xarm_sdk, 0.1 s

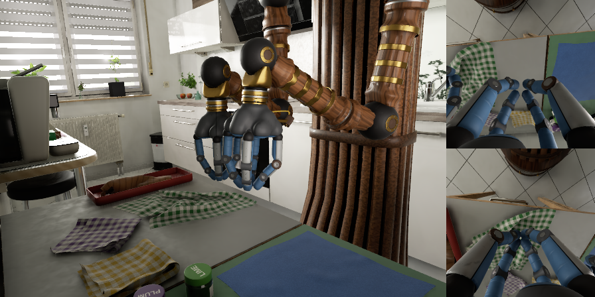R 527 -51 841, 3 0 -100, 63 78 2, 6, tips 0 -13 179, 13 0 180, 0 13 179, -13 0 180. L 563 118 867, 14 -1 -99, -63 77 -9, 18, tips 0 20 179, 17 0 179, 0 -17 179, -17 0 179. Base. Camera 1007 630 1100, -58 -79 -22, -80 60 -5
right.set_servo_cartesian([526.5, -51.2, 841.4, 178.9, 1.1, 141.3])
right.set_gripper_position(25)
right.move_thumb(0.0, -12.5, 179.4)
right.move_index(12.9, 0.0, 179.6)
right.move_middle(0.1, 12.7, 179.3)
right.move_ring(-13.0, -0.1, 179.6)
left.set_servo_cartesian([562.8, 117.8, 867.4, -174.6, 5.8, -140.4])
left.set_gripper_position(77)
left.move_thumb(0.0, 19.8, 179.1)
left.move_index(17.4, -0.1, 179.1)
left.move_middle(-0.5, -17.5, 179.3)
left.move_ring(-17.3, 0.4, 179.1)
base.move(0.0, 0.0, 0.0)

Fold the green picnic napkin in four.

right.set_servo_cartesian([534.8, -78.5, 845.3, 178.8, 1.9, 145.3])
right.set_gripper_position(14)
right.move_thumb(0.0, -10.9, 178.1)
right.move_index(11.7, 0.0, 179.1)
right.move_middle(0.2, 11.1, 178.7)
right.move_ring(-11.2, 0.0, 178.7)
left.set_servo_cartesian([553.2, 96.2, 858.7, -175.8, 4.6, -142.0])
left.set_gripper_position(34)
left.move_thumb(0.0, 14.7, 179.0)
left.move_index(12.1, -0.1, 179.2)
left.move_middle(-0.5, -12.0, 179.3)
left.move_ring(-12.0, 0.3, 179.2)
base.move(-0.1, 0.0, 0.0)
